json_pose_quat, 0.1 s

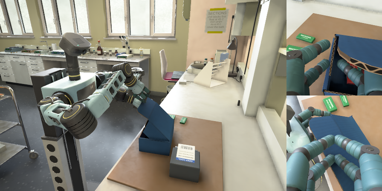R 445 13 255, 37 52 -77, 86 -52 6, 0, tips 19 -5 131, 19 7 131, -19 7 132, -19 -5 131. L 485 103 157, 93 7 -37, 9 -99 5, 12, tips 18 14 131, 19 -14 131, -19 -15 131, -19 13 131. Base. Camera 623 -844 608, -20 91 -36, 98 21 -1
{"right": {"position": [0.445, 0.013, 0.255], "rotation": [0.142, -0.815, -0.471, -0.306], "gripper": 0.000, "thumb": [0.019, -0.005, 0.131], "index": [0.019, 0.007, 0.131], "middle": [-0.019, 0.007, 0.132], "ring": [-0.019, -0.005, 0.131]}, "left": {"position": [0.485, 0.103, 0.157], "rotation": [0.003, -0.826, -0.053, -0.561], "gripper": 0.012, "thumb": [0.018, 0.014, 0.131], "index": [0.019, -0.014, 0.131], "middle": [-0.019, -0.015, 0.131], "ring": [-0.019, 0.013, 0.131]}, "base": [0.000, 0.000, 0.000]}

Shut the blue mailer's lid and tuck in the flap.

{"right": {"position": [0.444, 0.013, 0.255], "thumb": [0.019, -0.002, 0.129], "index": [0.019, 0.002, 0.129], "middle": [-0.019, 0.001, 0.129], "ring": [-0.019, 0.000, 0.129]}, "left": {"position": [0.457, 0.103, 0.184], "rotation": [0.038, -0.845, -0.089, -0.526], "gripper": 0.015, "thumb": [0.018, 0.016, 0.131], "index": [0.019, -0.016, 0.131], "middle": [-0.019, -0.017, 0.130], "ring": [-0.019, 0.015, 0.131]}}
